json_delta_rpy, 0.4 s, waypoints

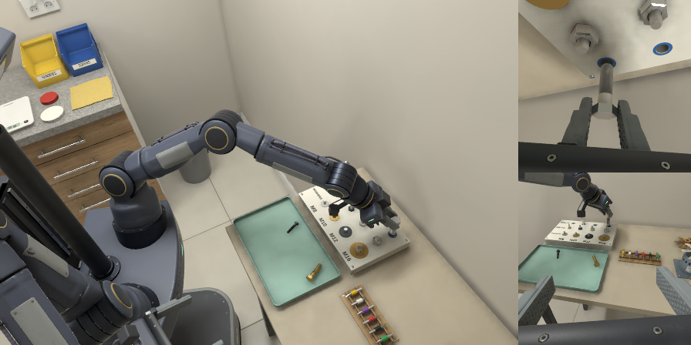R 296 -270 263, 80 49 -34, 54 -84 6, 110. L 779 12 96, 64 -12 -76, 18 98 0, 27. Base. Camera 471 -577 1023, -3 66 -75, 99 -8 -11

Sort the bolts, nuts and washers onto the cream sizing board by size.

{"right": {"position": {"x": -0.1, "y": 0.0, "z": 0.0}, "rotation": {"roll": 0.0, "pitch": -0.1, "yaw": 0.0}}, "left": {"position": {"x": 0.5, "y": -1.2, "z": -4.8}, "grip": 0.00}, "base": {"forward": 0.1, "left": -0.1, "turn_left": 0.0}}
